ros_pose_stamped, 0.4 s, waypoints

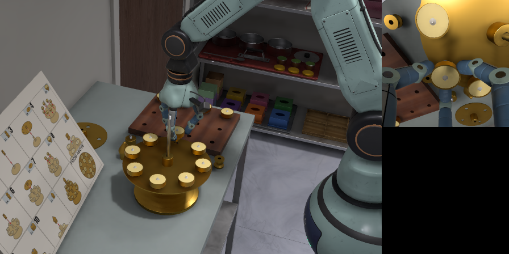R 407 -148 134, 0 0 -100, 97 23 0, 34, tips 0 -25 146, 22 13 146, -21 12 146. Base. Camera 394 942 901, -2 -82 -57, -100 -2 6
pose: {position: {x: 0.4066, y: -0.1482, z: 0.1344}, orientation: {x: -0.619, y: -0.785, z: 0.002, w: 0.001}}
gripper: {position: 0.0344}
thumb: {thumb_x: 0.0000, thumb_y: -0.0253, thumb_z: 0.1462}
index: {index_x: 0.0221, index_y: 0.0126, index_z: 0.1459}
middle: {middle_x: -0.0214, middle_y: 0.0124, middle_z: 0.1461}
base: {forward: 0.0000, left: 0.0000, turn_left: 0.000}

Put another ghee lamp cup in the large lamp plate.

pose: {position: {x: 0.4063, y: -0.1482, z: 0.1334}, orientation: {x: -0.619, y: -0.785, z: 0.001, w: 0.002}}
gripper: {position: 0.0191}
thumb: {thumb_x: 0.0000, thumb_y: -0.0191, thumb_z: 0.1441}
index: {index_x: 0.0149, index_y: 0.0086, index_z: 0.1429}
middle: {middle_x: -0.0144, middle_y: 0.0084, middle_z: 0.1431}
base: {forward: -0.0001, left: 0.0001, turn_left: 0.000}
